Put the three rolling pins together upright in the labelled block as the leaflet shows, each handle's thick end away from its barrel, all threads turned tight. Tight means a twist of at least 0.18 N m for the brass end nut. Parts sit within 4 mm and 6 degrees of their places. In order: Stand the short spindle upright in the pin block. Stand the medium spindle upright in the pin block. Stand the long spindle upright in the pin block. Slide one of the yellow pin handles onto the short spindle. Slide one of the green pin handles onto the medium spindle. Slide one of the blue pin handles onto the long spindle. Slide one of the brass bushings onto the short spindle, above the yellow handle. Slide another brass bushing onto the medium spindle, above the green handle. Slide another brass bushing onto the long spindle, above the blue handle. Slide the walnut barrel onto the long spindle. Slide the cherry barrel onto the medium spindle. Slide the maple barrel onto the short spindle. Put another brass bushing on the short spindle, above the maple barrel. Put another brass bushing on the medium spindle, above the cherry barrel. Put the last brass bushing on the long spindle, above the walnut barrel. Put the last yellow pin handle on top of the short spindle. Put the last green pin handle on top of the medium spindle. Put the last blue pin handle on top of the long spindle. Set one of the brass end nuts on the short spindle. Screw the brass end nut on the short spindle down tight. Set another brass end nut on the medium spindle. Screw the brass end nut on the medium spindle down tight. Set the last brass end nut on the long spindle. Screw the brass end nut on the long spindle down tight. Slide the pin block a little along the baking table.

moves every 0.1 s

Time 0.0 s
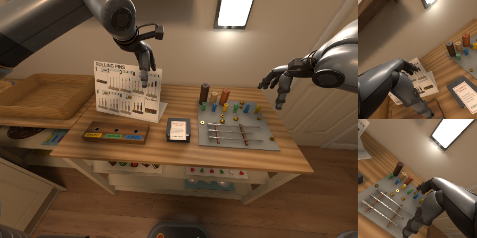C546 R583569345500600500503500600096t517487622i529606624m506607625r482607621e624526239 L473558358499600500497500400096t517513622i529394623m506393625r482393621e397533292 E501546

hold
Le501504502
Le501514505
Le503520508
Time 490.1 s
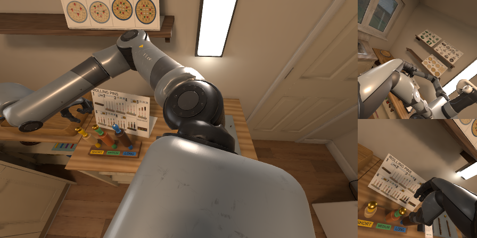C554 R396612336501600497532502595040t516518623i526575625m506575624r487540566e470549348 L449501172555525580582500443096t517513622i529394623m506393625r482393621e441579124 E429554

R496501486494493498500e499509499
R495500483492490498500e499511499
R495499480491488498500e500512499
R495499478490487497500e499513498
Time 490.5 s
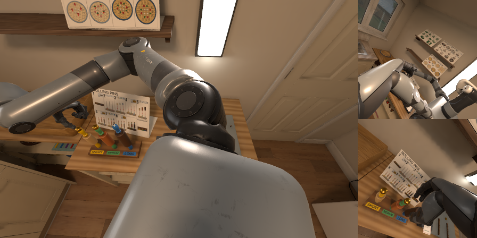C554 R394612328506599486517513598040t516518623i526575625m506575624r487540566e470553347 L449501172555525580582500443096t517513622i529394623m506393625r482393621e441579124 E429554

R494499476488485497500e498516497
R494497474486483498500e499518497
R495495474486482499500e501521497
R495493476485480499500e502523496
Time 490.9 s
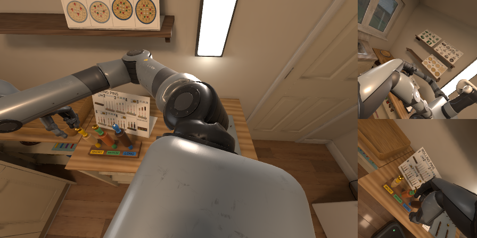C554 R392610316515594468491533594040t516518623i526575625m506575624r487540566e469561346 L449501172555525580582500443096t517513622i529394623m506393625r482393621e441579124 E429554

R496491477483479500500e503525495
R498489481483479502500e505526495
R499488486483478504500e507527495
R500487491483478506500e508529494
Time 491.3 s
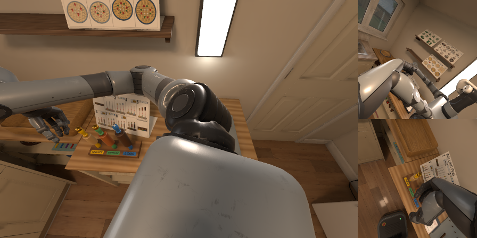C554 R391605307525584452461554574040t516518623i526575625m506575624r487540566e471573344 L449502172555525580582500443096t517513622i529394623m506393625r482393621e441579124 E429554

R502487498483478507500e510530493
R504488506483478509500e513531492
R506490514484480512500e515531491
R510493522485482514500e518531490
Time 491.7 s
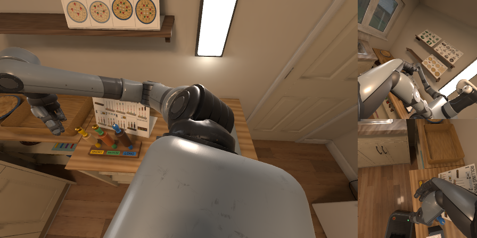C554 R393599311530575441433560543040t516518623i526575625m506575624r487540566e477586340 L449501172555525580582500443096t517513622i529394623m506393625r482393621e441579124 E429554

R514497531487484515500e520531488
R519501539489486517500e523531487
R524507545491488518500e525530486
R530513550494491519500e527528485
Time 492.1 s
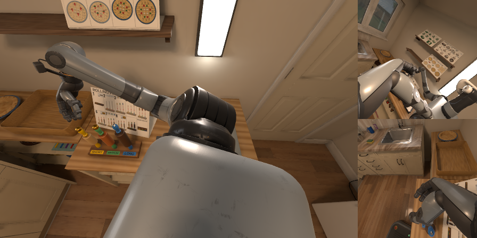C554 R402601328523573435412544519040t516518623i526575625m506575624r487540566e487599335 L449501172555525580582500443096t517513622i529394623m506393625r482393621e441579124 E429554

R537519554496494519500e530527484
R545525556499496519500e531525483
R554530557502499517500e533522481
R562533554505501515500e533519480
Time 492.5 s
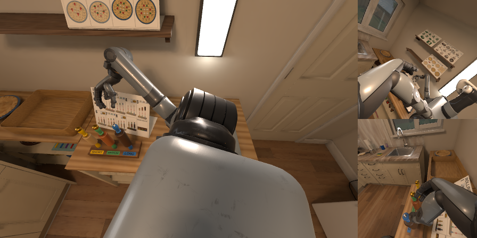C554 R423613353504576435403518515040t516518623i526575625m506575624r487540566e501611327 L449501172555525580582500443096t517513622i529394623m506393625r482393621e441579124 E429554

R570537551507503514500e534517479
R577538546509504512500e534515478
R583538540511505509500e534512478
R589537533512506506500e534509477
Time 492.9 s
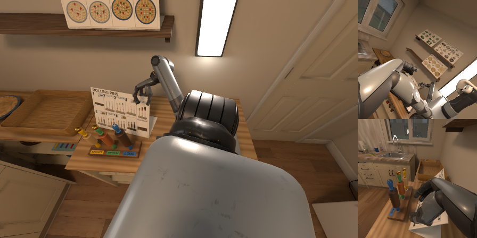C554 R458630372486584447403498524040t516518623i526575625m506575624r487540566e516617316 L449501172555525580582500443096t517513622i529394623m506393625r482393621e441579124 E429554

R592534525513506503500e533507476
R594531518514506501500e531505476
R595526511515506499500e529502477
R592521504514505496500e528500477
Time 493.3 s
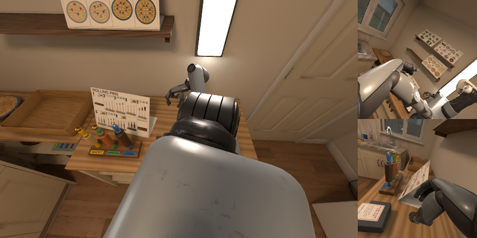C554 R499643380480593468406491532040t516518623i526575625m506575624r487540566e530620305 L449501172555525580582500443096t517513622i529394623m506393625r482393621e441579124 E429554

R589517498513505494500e526499479
R584512494512505494500e523498480
R578508491511504493500e520497481
R569505488510503492500e518496483
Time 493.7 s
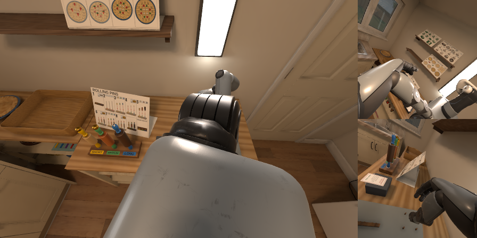C554 R536648377487598487408493537040t516518623i526575625m506575624r487540566e540619296 L449501172555525580582500443096t517513622i529394623m506393625r482393621e441579124 E429554

R562501486509502492500e516496484
R553499486507502493500e513496486
R545498487505502494500e511496489
R535498489504501495500e508497491
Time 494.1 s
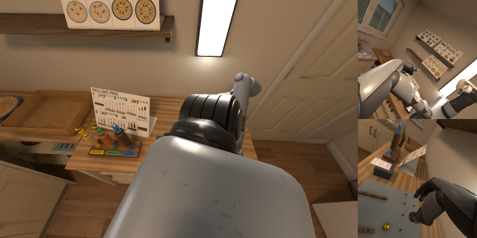C554 R559648371497600497408498540040t516518623i526575625m506575624r487540566e546617290 L449501172555525580582500443096t517513622i529394623m506393625r482393621e441579124 E429554

R526498491503501496500e506498493
R515499495502501497500e503498495
R507499498e502499498
hold
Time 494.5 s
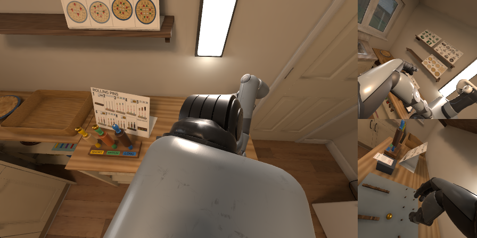C554 R565647369500600500409500541040t516518623i526575625m506575624r487540566e548616288 L449501172555525580582500443096t517513622i529394623m506393625r482393621e441579124 E429554

hold
hold
hold
R498509507498499498500t500499500i500501500m500501500e506496503
R496519515496497495500e512493508
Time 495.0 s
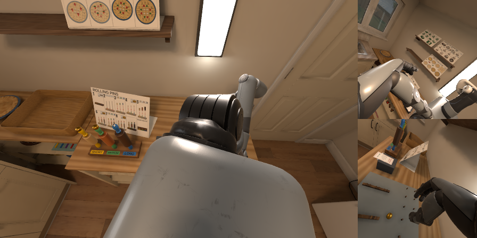C554 R565650372502600498408503539041t516518623i526575625m506576624r487540566e549616288 L449501172555524580582500443096t517513622i529394623m506393625r482393621e441579124 E429554

R495527520493495492500e511493517
R493534521491494490500
R492541517491493490500
R493545508493493493500
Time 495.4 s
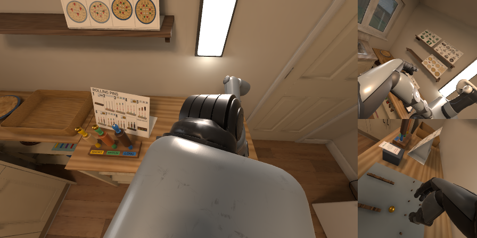C554 R562666378516598485406520529042t516518623i526576625m506576624r487540566e552613297 L449501172555525580582500443096t517513622i529394623m506393625r482393621e441579124 E429554

R496547497499494499500
R499547487505495506500
R503543481509497510500
R507537480510499511500
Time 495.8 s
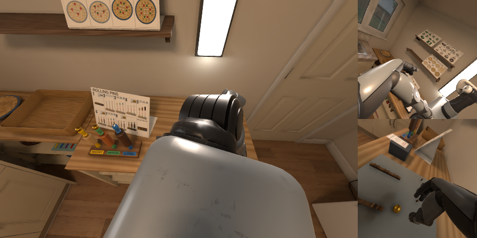C554 R562686373508599493403509524042t516518623i526576625m506576624r487540566e550614297 L449501172555525580582500443096t517513622i529394623m506393625r482393621e441579124 E429554

R508527483508500509500
R507517490505500506500
R505509496
R502502499501500501500
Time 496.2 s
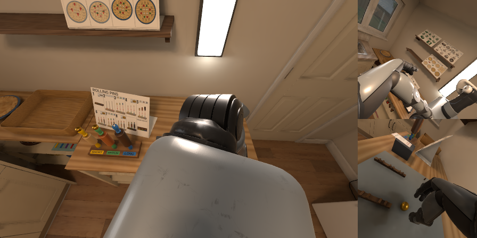C554 R564693370500600500403500524042t516518623i526576625m506576624r487540566e550614295 L449501172555525580582500443096t517513622i529394623m506393625r482393621e441579124 E429554

hold
hold
hold
hold
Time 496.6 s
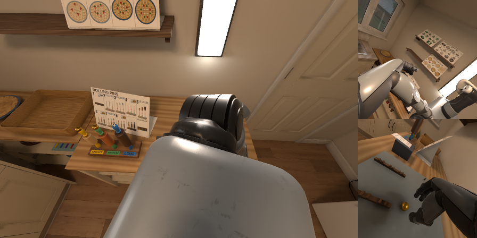C554 R564692370500600500403500524042t516518623i526576625m506576624r487540566e551614295 L449501172555525580582500443096t517513622i529394623m506393625r482393621e441579124 E429554

R500509497
R500518495
R499520494
R499516495
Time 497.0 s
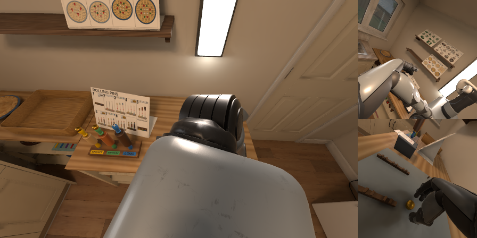C554 R564699367499600500403500524042t516518623i526576625m506576624r487540566e550614296 L449501172555525580582500443096t517513622i529394623m506393625r482393621e441579124 E429554

R498514495
R497512496
R498507497
R499502499
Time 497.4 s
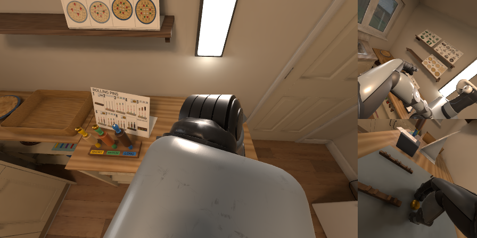C554 R564703366500600500403500524042t516517623i526576625m506576624r487540566e549615297 L449501172555525580582500443096t517513622i529394623m506393625r482393621e441579124 E429554

hold
Rt501500500
Rt501503500i500497500m500498500
Rt501508500i499492500m500492500
Rt501512500i499488500m500489500
Rt500511500i499488500m500488500
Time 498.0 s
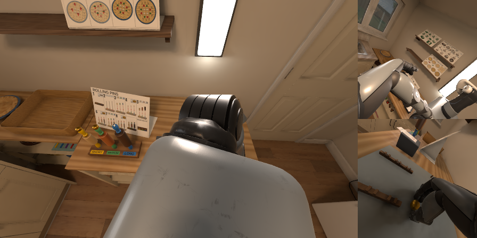C554 R564703366500600500403500524030t517523623i526569625m506569624r487540566e549615297 L449501172555525580582500443096t517513622i529394623m506393625r482393621e441579124 E429554

Rt500510500i499494500m500495500
Rt500498500i500499499m500496500
Rt501503498i500496498m500499499
Rt501508497i499493498m500497498r500500497
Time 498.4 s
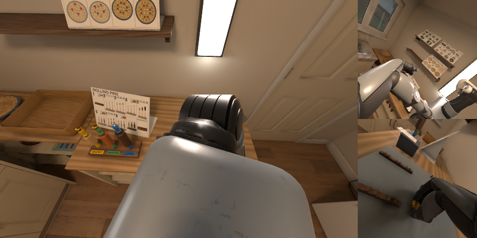C554 R564703366500600500403500524022t517526623i525565625m506564625r487540566e549615297 L449501172555525580582500443096t517513622i529394623m506393625r482393621e441579124 E429554

Rt501513497i499492498m500496498
Rr500500497
Rr500500497
Ri499492498r500500497
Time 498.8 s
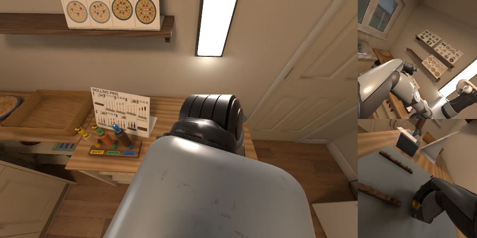C554 R564703366500600500403500524020t516527623i525565625m506563624r487540563e549615297 L449501172555525580582500443096t517513622i529394623m506393625r482393621e441579124 E429554

Rt502511497r500500497
R500500500
R500492500r500501497e497502496
R500482500500499500500
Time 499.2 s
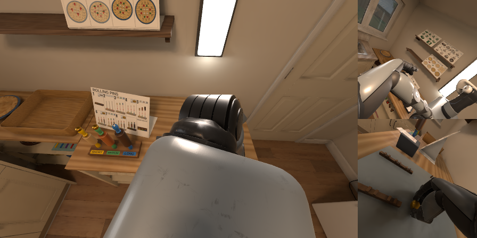C554 R563702366500600500403500524020t516528623i525565625m506563624r487541559e548615296 L449501172555525580582500443096t517513622i529394623m506393625r482393621e441579124 E429554

R498470500500496500500
R496460500500493500500r500501499
R490455501500490500500
R484453503500487500500
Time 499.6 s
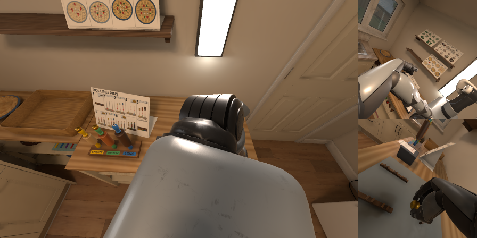C554 R561686366500600500401500514020t516528623i525565625m506563624r487542557e550615290 L449501172555525580582500443096t517513622i529394623m506393625r482393621e441579124 E429554

R476456505499484500500
R471460506499483500500e512493502
R466464506500482501500e522486503
R464470504499482501500e525483507
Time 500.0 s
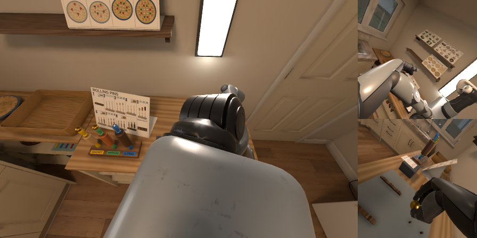C554 R549668368501600501401501489020t516528623i525565625m506563624r487542557e556612289 L449501172555525580582500443096t517513622i529394623m506393625r482393621e441579124 E429554

R461473504499481501500e518486513
R459476504499481501500e516485518
R458478504500482501500e518482522
R457480503500482501500e512485525
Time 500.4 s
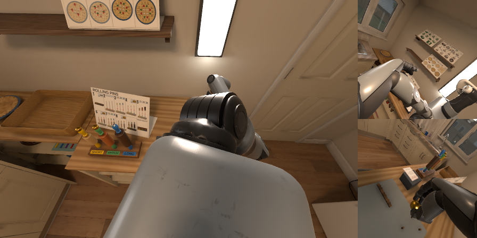C554 R532657370501600500407501462020t516528623i525565625m506563624r487542557e564605296 L449501172555525580582500443096t517513622i529394623m506393625r482393621e441579124 E429554

R456481502499482501500e507485529
R455480502499481501500e502486532
R456481501500481500500e500484534
R455482500500482500500e496486534
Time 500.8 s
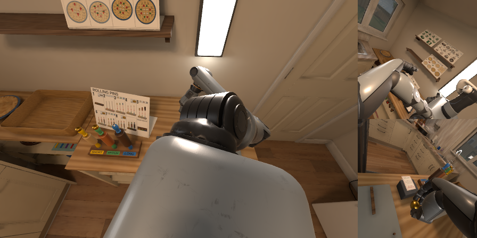C554 R512649371501600500422500437020t516528623i525565625m506563624r487542557e565598310 L449501172555525580582500443096t517513622i529394623m506393625r482393621e441579124 E429554

R454482499500482501500e493483537
R454482498500482501500e486486537
R454481498500482501500e482485537
R453481497499482501500e478483538
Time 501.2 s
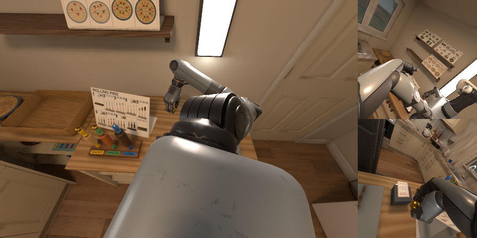C554 R492641371500600500442500418020t516528623i525565625m506563624r487542557e560592326 L449501172555525580582500443096t517513622i529394623m506393625r482393621e441579124 E429554

R453481495499483500500e474486535
R452481493500482500500e471482535
R453482491500482501500e468483532
R453481490500483501500e464482530
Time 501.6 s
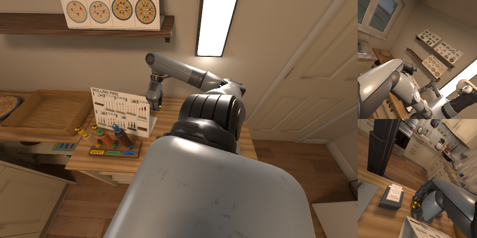C554 R471632368501600499467500406020t516528623i525565625m506563624r487542557e547584342 L449501172555525580582500443096t517513622i529394623m506393625r482393621e441579124 E429554

R454482488500484501500e462482526
R454482486500483501500e458486521
R454483484500483501500e457487518
R455484481500484500500e456489514
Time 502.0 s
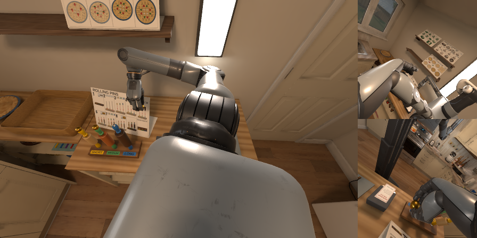C554 R450625362500600499493499400020t516528623i525565625m506563624r487542557e528577352 L449501172555525580582500443096t517513622i529394623m506393625r482393621e441579124 E429554

R456486477500485500500e455490510
R457488474500486501500e457491506
R459492470500487501500e458496502
R462496466500488501500e461498499
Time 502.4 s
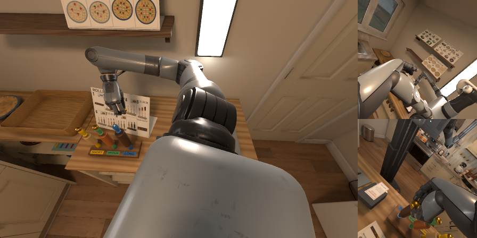C554 R431620350501600500515499401020t516528623i525565625m506563624r487542557e508574355 L449501172555525580582500443096t517513622i529394623m506393625r482393621e441579124 E429554

R468501465500491501500e468499497
R473504466500495501500e474505494
R481506473e483507494
R490506482
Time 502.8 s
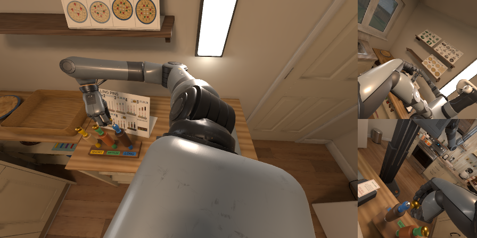C554 R419622337501600500524500403020t516528623i525565625m506563624r487542557e496575353 L449501172555525580582500443096t517513622i529394623m506393625r482393621e441579124 E429554

R496503491
hold
hold
hold
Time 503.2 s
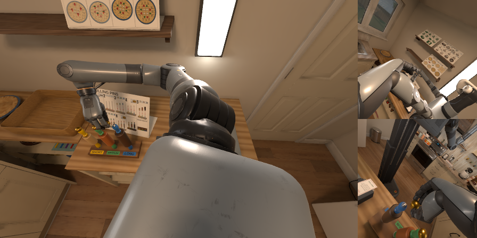C554 R418622334500600500524500403020t516528623i525565625m506563624r487542557e495576353 L449501172555525580582500443096t517513622i529394623m506393625r482393621e441579124 E429554

R507501503
R513502506t503511498i499491498r500501499
R513502506
R509503504
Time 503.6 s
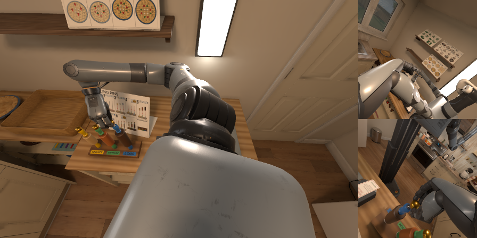C554 R422623336500600500524500403020t517527623i525565625m506563624r486543556e499576354 L449501172555525580582500443096t517513622i529394623m506393625r482393621e441579124 E429554

R504505501
R501505500500501500500
R499504500500505500500
R499503500500508500500
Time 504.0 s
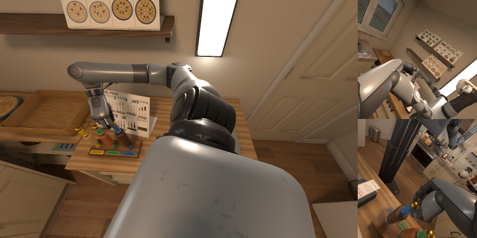C554 R423625336500600500520500402020t518527623i525565625m506563624r486543556e501576354 L449501172555525580582500443096t517513622i529394623m506393625r482393621e441579124 E429554

R501503500500511500500
R501503501500513500500
R500503501500511500500
R500503500500508500500
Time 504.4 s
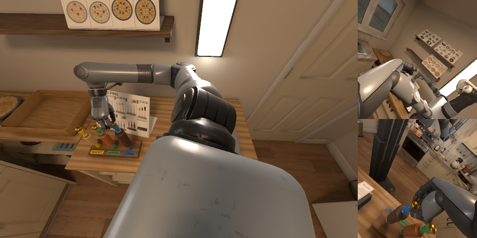C554 R422626337500600500504500400020t518527623i525565625m506563624r486543556e505576354 L449501172555525580582500443096t517513622i529394623m506393625r482393621e440579124 E429554

hold
hold
Rt501512497
hold
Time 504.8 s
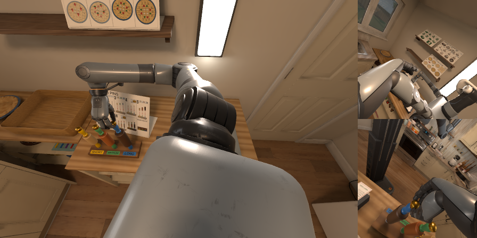C554 R422626337500600500500500400020t517527623i525565625m506563624r486543556e506576355 L449502172555525580582500443096t517513622i529394623m506393625r482393621e441579124 E429554

R501503501500502500500
R500503501500508500500
R500503500500515500500
R500503500500518500500
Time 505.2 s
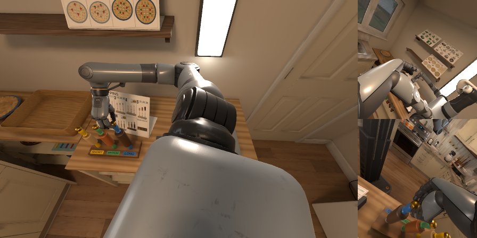C554 R422626337500600500488500401020t516527623i525565625m506563624r486543556e509576355 L449501172555525580582500443096t517513622i529394623m506393625r482393621e441579124 E429554

R500502501500517500500
R500502501500511500500
hold
hold
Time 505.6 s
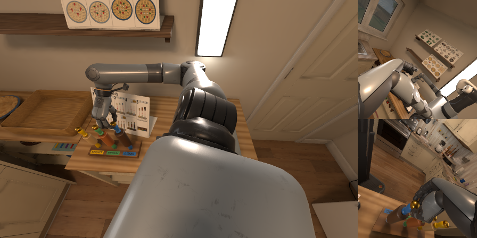C554 R422627337500600500472500404020t516528623i525565625m506563624r486543556e513575355 L449501172555525580582500443096t517513622i529394623m506393625r482393621e441579124 E429554

hold
R500500500500506500500
R500500500500514500500e512493502
R501500501500528500500
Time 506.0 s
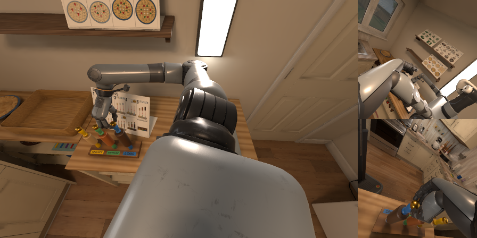C554 R422627337500600500462500407020t516528623i525565625m506563624r486543556e516574355 L449501172555525580582500443096t517513622i529394623m506393625r482393621e441579124 E429554

R501500501499541500500
R501500501500546500500
R501501501500547500500e528483498
R500501500499546500500e526503493
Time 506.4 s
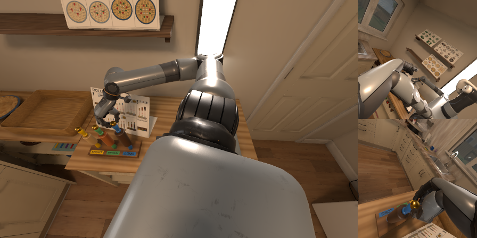C554 R422627338501600500413501450020t516528623i525565625m506563624r486543556e529566355 L449501172555525580582500443096t517513622i529394623m506393625r482393621e440579124 E429554

R499500499499545500500e521522489
R499500501500546500500
R500501502501547501500
R501501501501548500500
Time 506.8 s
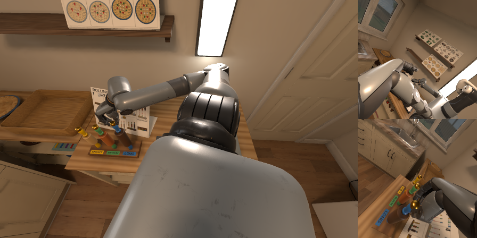C554 R422627338500600499401500517020t516528623i525565625m506563624r486543556e536578350 L449501172555525580582500443096t517513622i529394623m506393625r482393621e441579124 E429554

R501500501501548500500
R500501501501547500500
R500501500500548499500
R500501501500548499500e458528487
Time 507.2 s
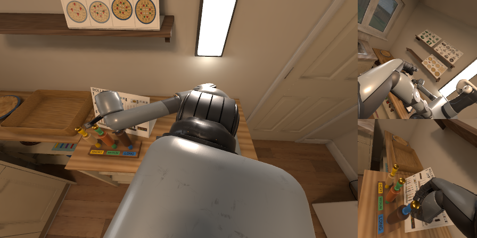C554 R423627338499600499437501578020t516528623i525565625m506563624r486543556e525594344 L449501172555525580582500443096t517513622i529394623m506393625r482393621e441579124 E429554

R500501500501545499500
R500500500501529499500
R501500499501511499500
hold
